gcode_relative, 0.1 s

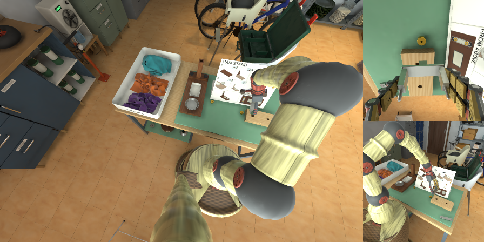R 466 -269 941, -6 -41 -91, 99 -16 0, 91. Base. Camera 31 194 1676, 36 4 -93, 9 -100 0

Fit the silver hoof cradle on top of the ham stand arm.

G91 G1 X11.3 Y19.5 Z10.4 A0.3 B0.1 C1.9 S81.9
